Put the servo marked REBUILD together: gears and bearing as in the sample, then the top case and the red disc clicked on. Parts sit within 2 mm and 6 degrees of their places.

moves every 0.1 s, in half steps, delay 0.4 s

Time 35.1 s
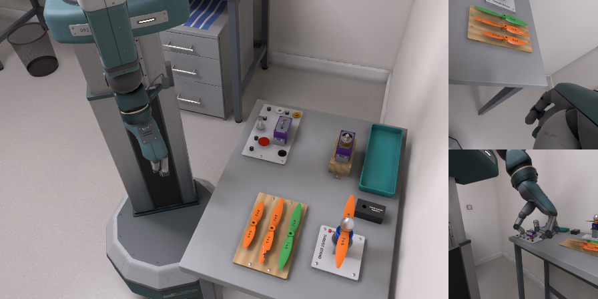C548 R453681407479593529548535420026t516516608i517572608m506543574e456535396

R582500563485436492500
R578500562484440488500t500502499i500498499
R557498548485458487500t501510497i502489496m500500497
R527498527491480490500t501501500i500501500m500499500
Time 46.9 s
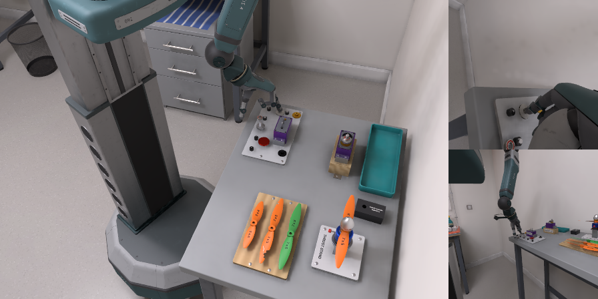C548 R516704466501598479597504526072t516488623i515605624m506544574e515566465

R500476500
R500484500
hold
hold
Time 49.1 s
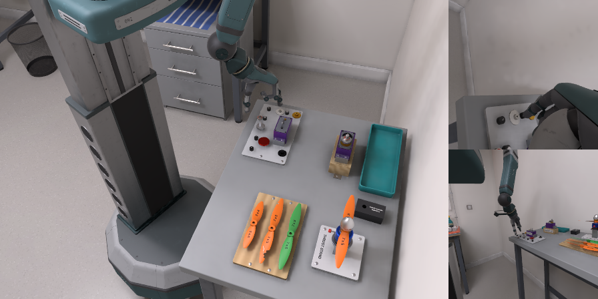C548 R519699467502598479596504527050t516504623i515594626m506544574e514560466

R534514507499496493500t501509497i501490492
R524522505t500503499i500498498
R514526503500498497500t501509497i502490496m500500498
R504518502t500501500i500496500m500499500
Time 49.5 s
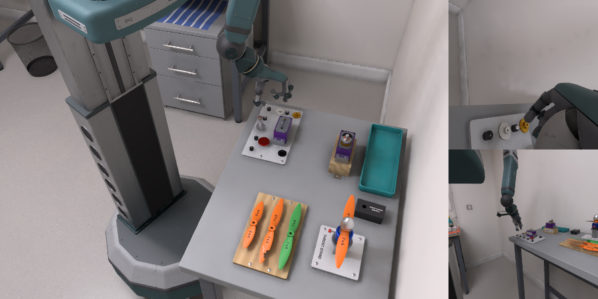C548 R527699469507597478595500531028t516517607i516578610m506544574e514560468

Ri500496500m500499500
Rt500499501m500500501
Rt500505498i501493498m500501499
R500502500t500500499i500499500m500501500
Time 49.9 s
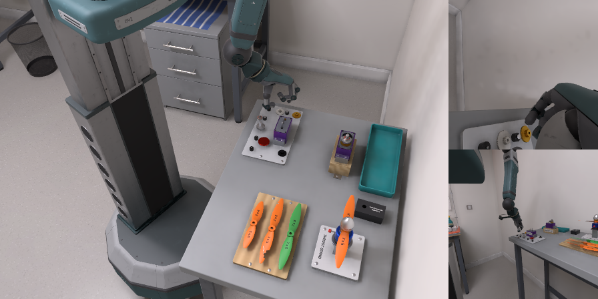C548 R531704469509597478595498532016t517525605i517569606m506544573e515565469

R500510497500502500500t500499500i500501500
R500518494503504500500i499504501m500500501
R499524496504506502500
R500524500
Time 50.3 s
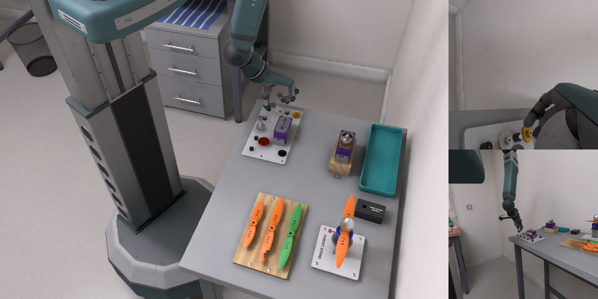C548 R531704470510597478595498532013t517527605i518566606m506544573e515565469

R500520500
R500514500
R500508500
hold
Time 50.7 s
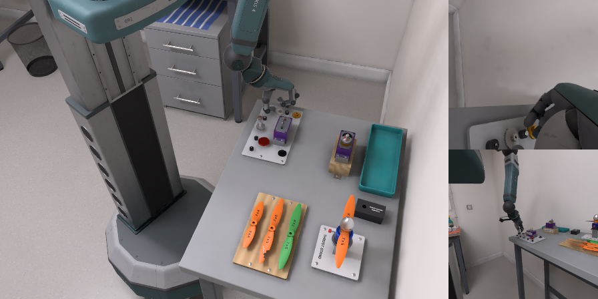C548 R531708469508598479596498529017t517524606i517570607m506544574e515568468

hold
Rt501505500i501496500
hold
Ri501496500
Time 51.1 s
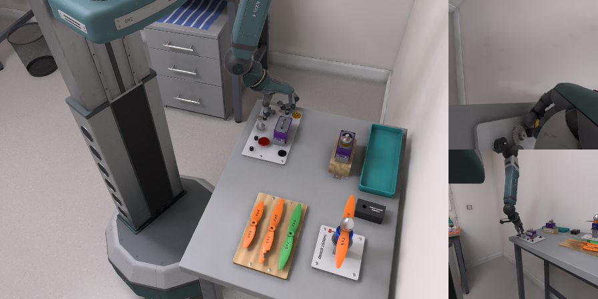C548 R531710469508598480596498529017t517524606i517570607m506544574e515572468

Ri500496500
Ri500496500
Rt500501500i500496500
Rt500498500i500500501
Rt500501499i500499499m500500499
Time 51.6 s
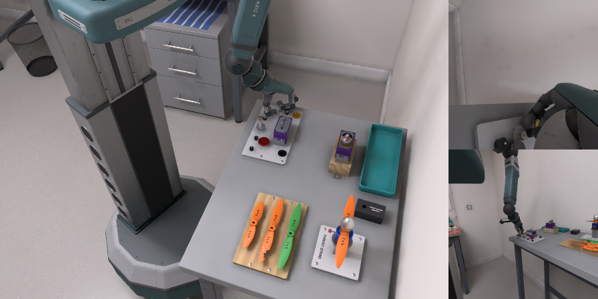C548 R531710469508598480596498529011t518529606i518566607m506544574e515572468

Rt500503498i500497498m500500497
Rt500506498i501494498
Rm500500497
R500494500m500500497
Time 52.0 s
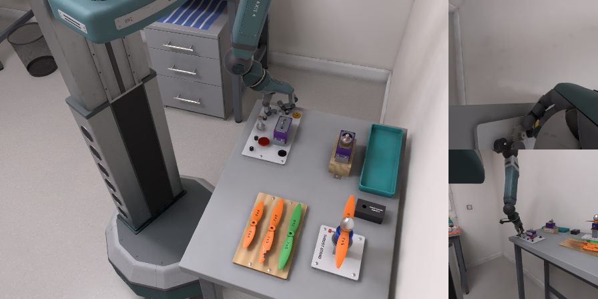C548 R531710469508598480596498529010t517528606i518564607m506544574e515572468

R500488500m500500497
R501480499m500500497
R500472497
R500458494500502500500m500500497
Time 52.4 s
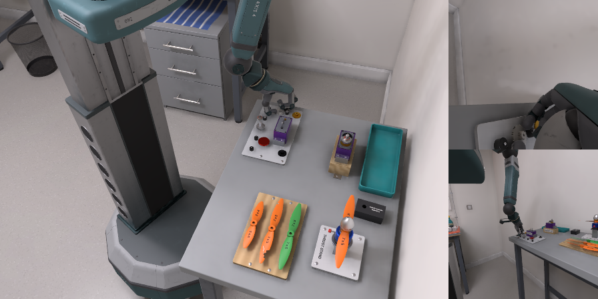C548 R530710469508598480596498529009t518529606i518564608m506544571e515572468

R499446484500504500500
R500440465500510500500
R498446442500516500500m500500497
R499466428500520500500
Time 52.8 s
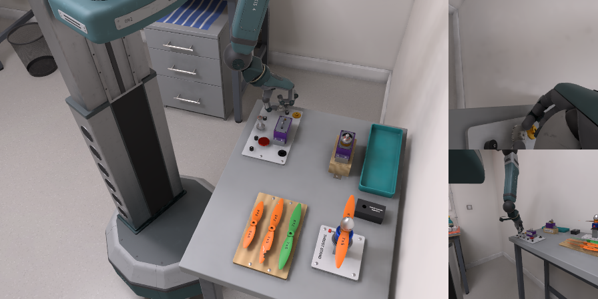C548 R530705469508598479596498529009t517529606i518564608m506544568e515568468

R501486426500520500500
R500498438500518500500m500501499
R499500452500514500500
R499500463500510500500
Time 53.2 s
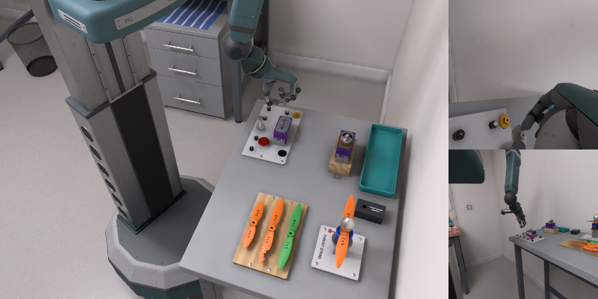C548 R530694459506598479598498519009t517529606i518564608m506544564e512555459

R500500473500506500500
R499502484
R499502493
R500500497500500500500
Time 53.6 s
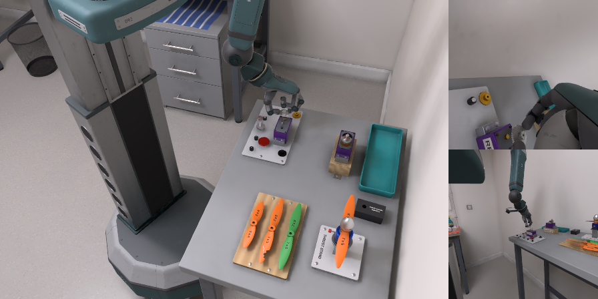C548 R530693449504598479600498509010t517529606i518564608m506545563e511554453

hold
R499500499
R497504500
R497506500
R499506499
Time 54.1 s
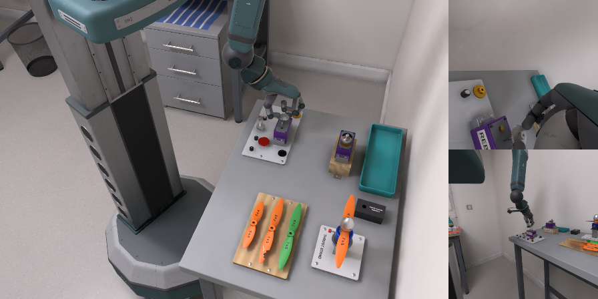C548 R530693446504598478600498507010t517529606i518564608m506545563e511554450

R500506500
R500506500
R500506500
R500504500
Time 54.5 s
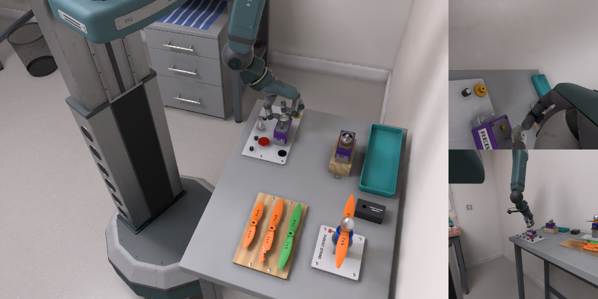C548 R530694446503598478600498507010t517529606i518564608m506545563e511555449

hold
hold
R500506500
R500512500
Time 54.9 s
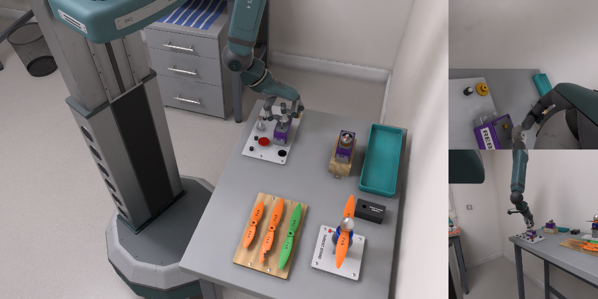C548 R530696446503598478600498507010t517529606i518564608m506545563e511556450

R499514499
R499514499
R500514500
R500512500
R500508500
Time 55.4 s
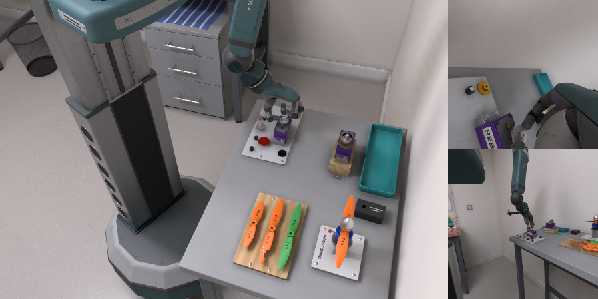C548 R530697446504598478600498507010t517529606i518564608m506545563e512559449

hold
hold
Rt501503499i501495498
Rt500501499i500498499
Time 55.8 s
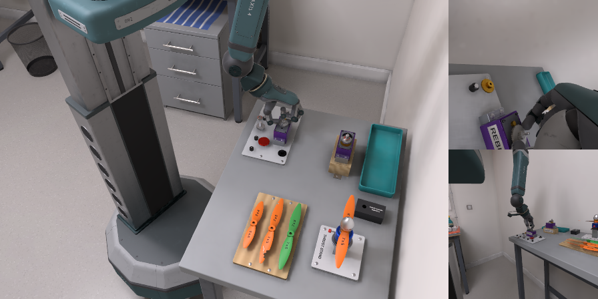C548 R530700446504598478600498507010t517529606i518564608m506545563e512561449

Rt500499500i500501500
Rt499496500i499503500
Rt499494501i499505500
Rt499496500
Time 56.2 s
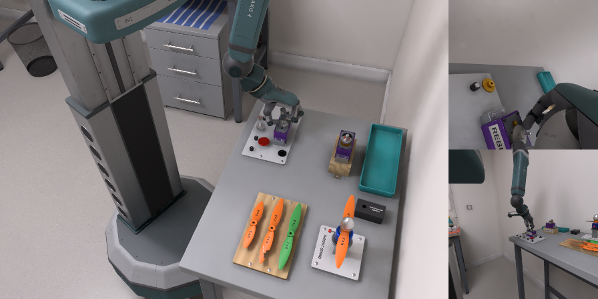C548 R530700446504598478600498507010t518529607i518564608m506545563e512561449

Rt500498500i500504500
hold
hold
hold
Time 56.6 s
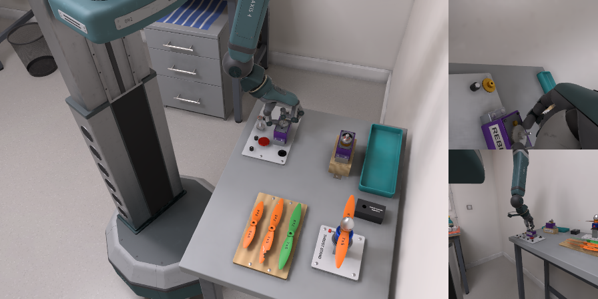C548 R530700446504598478600498507014t517526607i517566608m506545563e512561449

R500498500
R501490504500498500500
R508482512500496500500m500499503
R517486528499490499500m500499507
R529494541497484500500m500498508
R538502557497478500500m500499507
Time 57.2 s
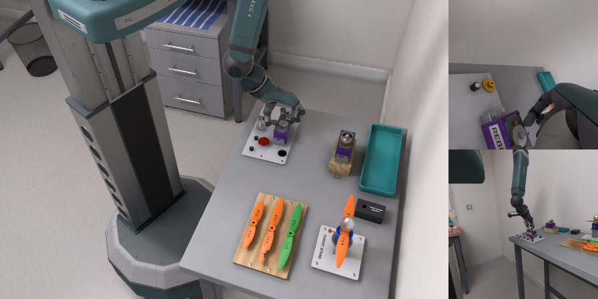C548 R530700446504598478600498507018t517524607i517570608m506545563e512561449

R544506566496476498500m500500505
R538518560496478498500
R529528547497484500500
R517534528497490500500
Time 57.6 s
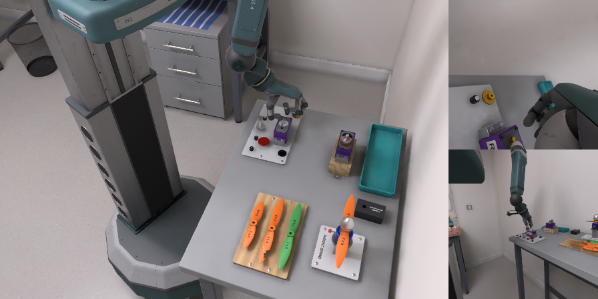C548 R535697453505597477599498515017t517524607i517570608m506543570e513558457

R508534515499494499500
R501522507
hold
hold
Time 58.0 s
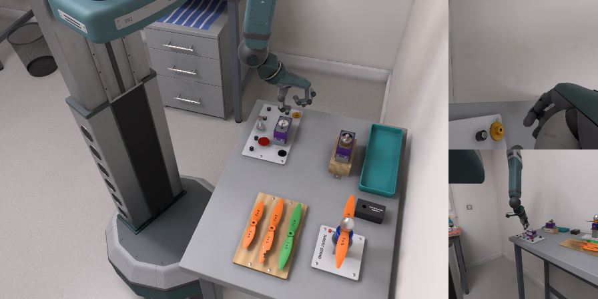C548 R542702463509597476596498529017t517524607i517570608m506543574e514563464

hold
R500512500
R500522500
R500524500
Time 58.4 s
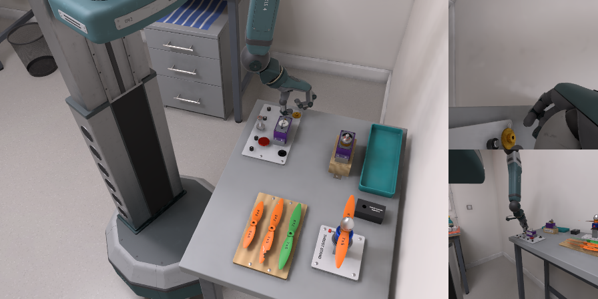C548 R542705464510596475595498531017t517524607i517570608m506543574e515566465

R499518499
R500510500
R500504500
hold
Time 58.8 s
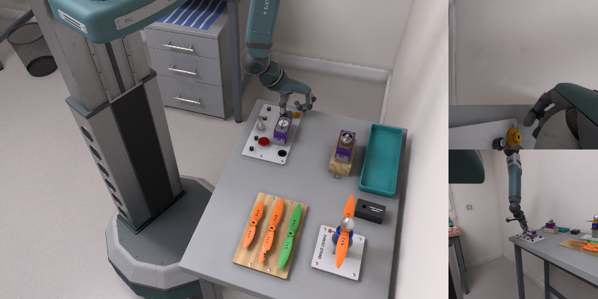C548 R542709465510596475595498531017t517524607i517570608m506543574e515570465

Ri499500500
Rt501505500i500495500
R499500499
hold
Ri500495500
R500500500i501495500
